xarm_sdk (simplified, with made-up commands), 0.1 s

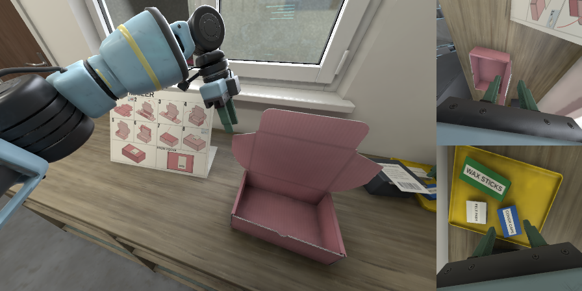R 541 -707 64, 3 -17 -99, -99 -14 -1, 59. L 582 -21 238, -11 -33 -94, 95 -32 0, 36. Base. Camera 234 3 443, 78 3 -63, 3 -100 0
right.set_servo_cartesian([540.6, -707.4, 63.7, -179.4, -9.9, -82.3])
right.set_gripper_position(455)
left.set_servo_cartesian([582.3, -21.4, 237.5, 179.8, 20.2, 71.4])
left.set_gripper_position(281)
base.move(0.0, 0.0, 0.0)

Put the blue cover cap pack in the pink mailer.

right.set_servo_cartesian([541.7, -705.1, 42.6, -179.3, -9.9, -83.7])
left.set_servo_cartesian([582.4, -21.6, 237.4, 179.8, 20.2, 71.4])
base.move(0.1, 0.0, 0.0)
